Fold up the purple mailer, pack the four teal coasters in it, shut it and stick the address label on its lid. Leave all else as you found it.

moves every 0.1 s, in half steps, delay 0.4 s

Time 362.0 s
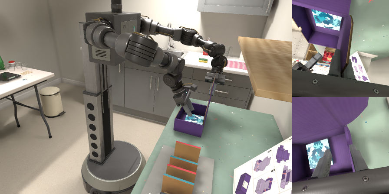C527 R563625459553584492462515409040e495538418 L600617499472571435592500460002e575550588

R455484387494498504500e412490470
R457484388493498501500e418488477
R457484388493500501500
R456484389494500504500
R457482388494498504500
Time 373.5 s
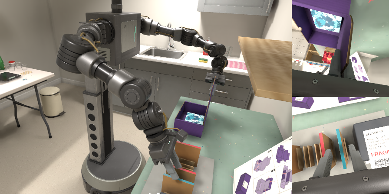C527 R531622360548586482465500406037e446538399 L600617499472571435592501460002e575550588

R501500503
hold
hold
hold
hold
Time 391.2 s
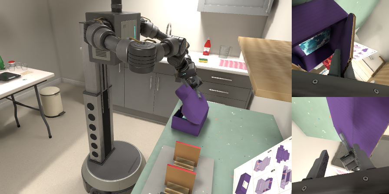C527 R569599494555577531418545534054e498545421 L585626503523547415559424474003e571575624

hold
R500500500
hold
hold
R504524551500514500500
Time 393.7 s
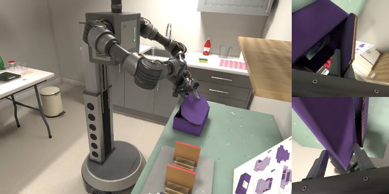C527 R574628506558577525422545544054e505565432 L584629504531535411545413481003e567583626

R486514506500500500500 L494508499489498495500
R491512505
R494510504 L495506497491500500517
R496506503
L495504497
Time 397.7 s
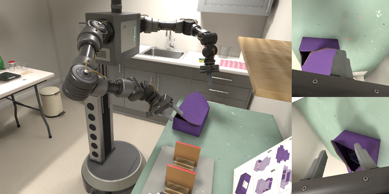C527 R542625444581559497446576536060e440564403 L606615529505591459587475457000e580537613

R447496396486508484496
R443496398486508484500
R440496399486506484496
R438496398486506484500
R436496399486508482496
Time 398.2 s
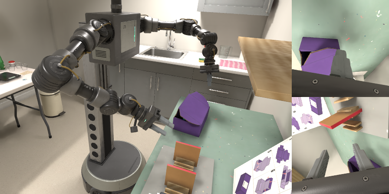C527 R530624417587546485459587529049e423558402 L606615529505591459587475457000e580537613

R435498401486508482500
R432498402486508484496
R431496404486508484500
R433496405486508484497
R431496404486508484500e512532503
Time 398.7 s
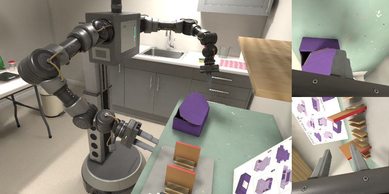C527 R511623387592528474476595518041e412553404 L606615529505591459587475457000e580537613

R435500406487508485497
R452510412489508486500
R473528424490508488500
R509546444493506492500
R540564464
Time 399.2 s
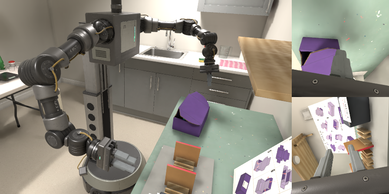C527 R495622363593512466490599507031e412557405 L606615529506591459587475457000e580537613

R535554479 L502500501
R515526492
R502504496
hold
hold
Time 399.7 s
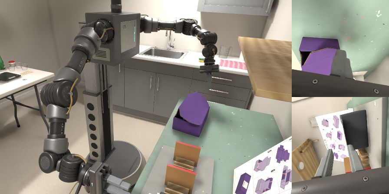C527 R495634347593504463497600501031e425586414 L606615529506591459587475457000e580537613

hold
R503502499
hold
L500500500
hold
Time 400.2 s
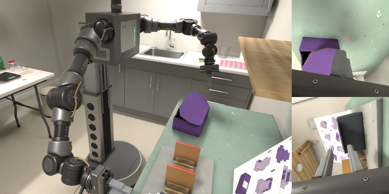C527 R495634347592503462497600501031e425587414 L606615529506591459587475457000e580537613

hold
R492472516 L499504502496504494510
R481446533 L497508505492508489507
R473432542 L496506509487510485509
R476428557499494502500 L494506508484512483500
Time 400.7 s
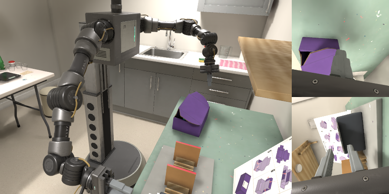C527 R495635347592503462497600501031e425588414 L606615529506591459587475457000e580537613

R489430568502488505500 L494508508483512480504
R516452581504476511500 L495510506484514479500
R541476594505462516500 L495510506484514479504
R557494606506452521500 L494510508481514480500
R563500611507450521500 L492510507481514480504
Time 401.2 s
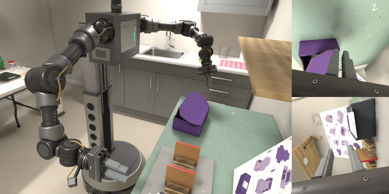C527 R490618360593506465495600502031e412559405 L605617530514584448578458453012e579542624

R564502614507450521500 L492510507481514480500
R562502609507454521500 L494510508481514480503e486530542
R562502609506456521500 L491510509482514478500
R562502606505462518503 L491508509482512478504
R562502606505468516500 L490508506483512480500
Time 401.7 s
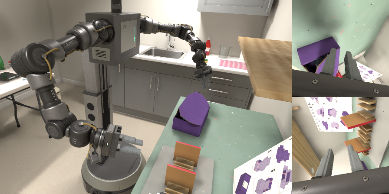C527 R503616384598522499479598502031e409548404 L603619531521573434562439452020e577548634

R562500606505472513500 L490508506483514480504
R564500605503476513500 L490508506483514480500
R564500601502478510500 L491508505483512480500
R561500599503482508500e559532493 L487508494486508484500
R563502598503484508500e565532494 L482510482490508488503
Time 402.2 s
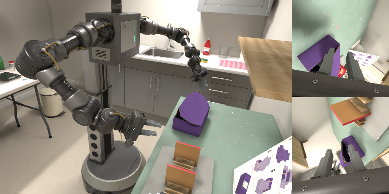C527 R521617416586537535462593496034e413548403 L601622534524555420540419457031e572559646

R569514585501488507500e577540498 L478510476493506492500
R570526570500492504500 L479510479493506492500
R547520541 L488506488
R515504514
hold
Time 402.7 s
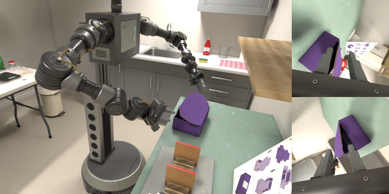C527 R537617440577542548457590491034e426555401 L597624532524543413526411463034e569565648

L496498500
R498500499
hold
R503502499
hold
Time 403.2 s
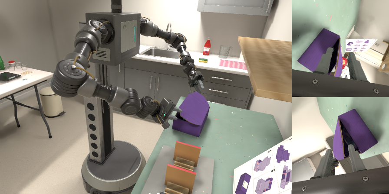C527 R544620448576543550456589490034e436561402 L595625530523540411523409465034e569569647

R498500499
hold
hold
hold
R510514512504504495500 L486506475502502496500
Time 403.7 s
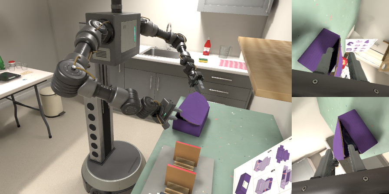C527 R545620448576543550456589490034e437561402 L595625530523540411523409465034e569569647

R521528526509506491500 L468510451504504493497e510510456
R531530528508506493500 L463514439503504495500
R538522523 L466514443
R540518524 L467516448495498502500
R537514525 L470512456491496505500
R531512522 L472510462490496506500
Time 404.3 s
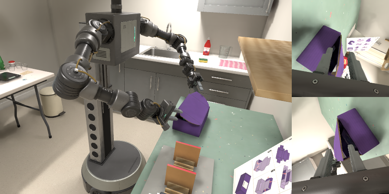C527 R547623450578539549458591494034e438565403 L592627524522541411520409463034e570570642

R525512517 L476506463488496505495
R520510510 L482504469491496505500
R513504506501500503490 L488502479495496506494
R508494502510502512500 L499490488498496517500e508488488
R507486499521504521484 L505478494502494528480
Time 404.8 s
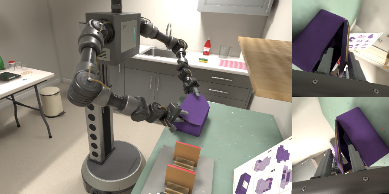C527 R557629457579537549460591496034e448573406 L583630511523537410522408468031e569578631

R509482495524506523500 L512472495503492535500
R510482494524506523494 L512474493502492537500
R510482494523506525500 L512476493508496533500
R512482495523506525500 L513476491513500529500
R512486495523508525500 L515478492512500526500
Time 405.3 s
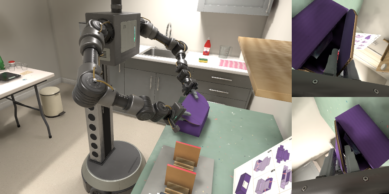C527 R561628458576540551450587506018e452572407 L582628505522537410539412473004e570578627

R512486493523508525500 L515478492512500526500
R512486493522508524500 L517480493513500524500
R515486492521508526500 L518480491513498524500
R515488492518506527500 L520482492512498526500
R517488493515502528500e538476503 L521484490512498526500
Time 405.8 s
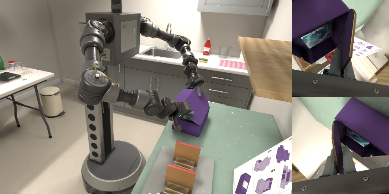C527 R564624456570545556433569528012e457569406 L586622503511551415564431467003e575567622

R517490493515500528500 L521484490513498524500
R518490491515500528500 L521486490513500524500
R516492490515500529500 L523488489514500527500
R518492491513498529500 L521490488514498527500
R517494493512498526500 L521492490511498523500
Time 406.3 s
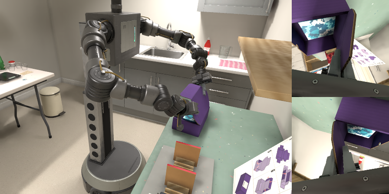C527 R567621454562550560422547541012e463566407 L590619501497562422578453459003e577559614

R514496494510500521500 L517494493509498518500
R509498495508500515500 L512494495506498514500
R505496498505500509500 L506494496505498509500
R502498501502500505500 L503496499
R500498500
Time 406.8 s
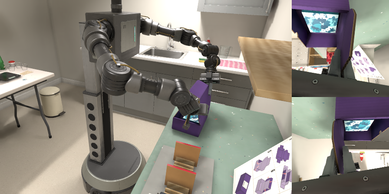C527 R572619452548556568413520545012e477561411 L596616498480569431587480455003e577552599

L499498502500500500500
L500496500
L500496500501500503500
hold
hold
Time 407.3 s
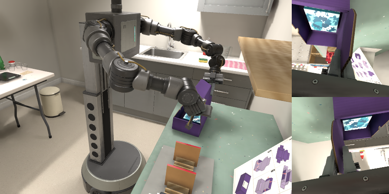C527 R574618451543557570412510546012e482559413 L597616497475570433588488455002e576550593

hold
hold
R497498501
R495498502 L497496501
hold
hold
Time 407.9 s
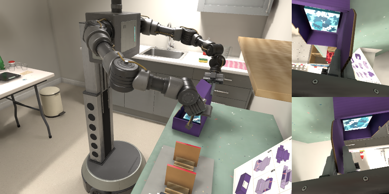C527 R574618451543557570412510546012e482559413 L598616497474570434588489455002e576550592

hold
R500500504501514498500
R499502506502528496500
R495500506502538496500 L497496501
R490498506504548497500
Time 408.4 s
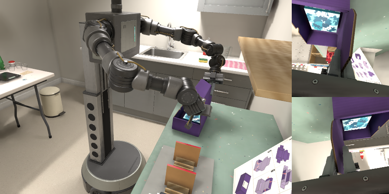C527 R574618451543557570412510546012e482559413 L597616497475570434588489455002e576550592

R491498509506552496500
R493498510507554495500e441532493
R495498511506556496500e456528499
R495500511506558496500e471532506
R497500512506556496500e485538513
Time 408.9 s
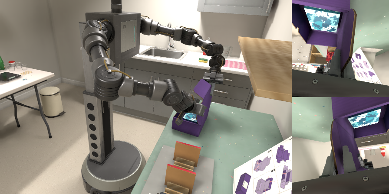C527 R573619452567554551435510575012e465569408 L597616497474570434588489454002e576550592

R497500514504556495500e500542518
R499498515504556495500
R500500513506556496500
R501498512506554496500
R501498512504550495500
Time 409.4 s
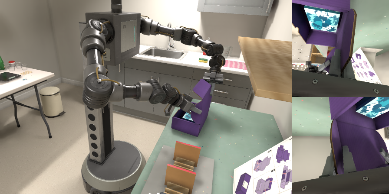C527 R572619455586550513481507598012e458577410 L597616497474570434588490454003e576550592

R501500512504544497500e547542545
R499502511503536499500e567504531
R502500510503530499500e596460518
R503502508503528499500
R504502506503528499500
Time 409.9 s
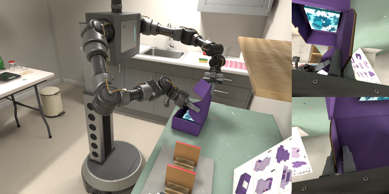C527 R572618457584548475528502596012e466591421 L597616497474570434588489454003e576550592

R504500506501528498500
R505496504501530498500e600418540
R505496504503532499500
R502496505503530499500
R503496504501526498500
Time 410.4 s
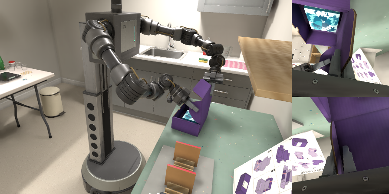C527 R572619459575548455552499585012e496572427 L597616497474570434588490454003e576550592

R503496504501522498500e521502526
R503498504503520499500
R503498504
R500498504
R490492506497488501500
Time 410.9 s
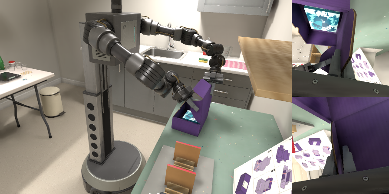C527 R573619459563548439571496571012e507566435 L597615497474570434588490454003e576550592

R482486509495470502506
R469480509495452502500e456460436
R456474507495440502512e430448412
R451476500495440502500e408450410
R453480492496444503500e375488405
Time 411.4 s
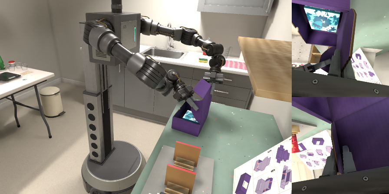C527 R571618460565548441569497573012e507564434 L597615497474570434588490454003e576550592

R456478485495444502506e345494408
R459476471492436503500e338454416
R461480461492430507506e349426435
R477496451492428521500e392414460
R498508441488430534500e446426482
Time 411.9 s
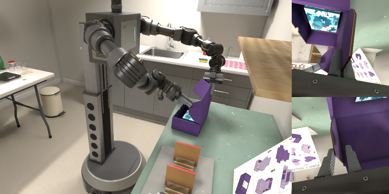C527 R561612460584548475527502596030e488556415 L597616497474570434588490454003e576550592

R517518435485428535510e495446497
R534524441487424522500e542472510
R545526458490424511504e578486518
R551522483494430504500e603492531
R540516500495448502500
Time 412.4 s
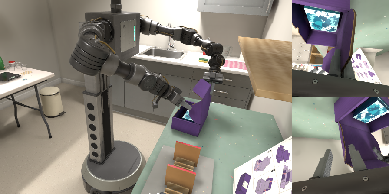C527 R556610448575561523463510593043e457540401 L597615497474571434588489454003e576550592

R518506504497476501500
hold
R495498502500500500500
R496498500
hold
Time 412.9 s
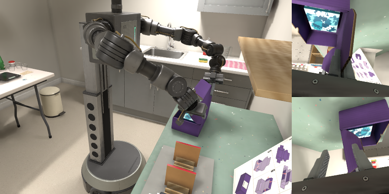C527 R567616441547569555418511555050e475536407 L597616497474570434588490454002e576550592

R505502509499494502500
R513506524497484501500
R516506535497482501500
R511504537
R506500538500498500500
